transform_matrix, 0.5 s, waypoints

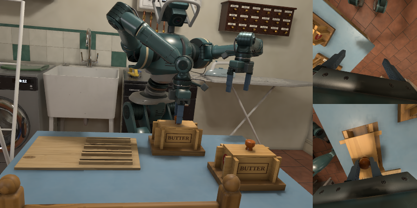R 461 -264 124, -1 0 -100, 89 -46 0, 29. L 478 46 229, 0 0 -100, 0 100 0, 110. Base. Camera 1151 -880 424, -78 57 -26, 57 82 8
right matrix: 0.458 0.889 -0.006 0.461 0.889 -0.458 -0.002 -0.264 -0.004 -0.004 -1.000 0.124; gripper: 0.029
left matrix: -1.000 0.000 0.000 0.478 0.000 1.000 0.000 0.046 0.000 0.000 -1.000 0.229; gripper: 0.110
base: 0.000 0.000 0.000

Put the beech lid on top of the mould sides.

right matrix: 0.458 0.889 -0.006 0.461 0.889 -0.458 -0.002 -0.264 -0.005 -0.004 -1.000 0.125; gripper: 0.048
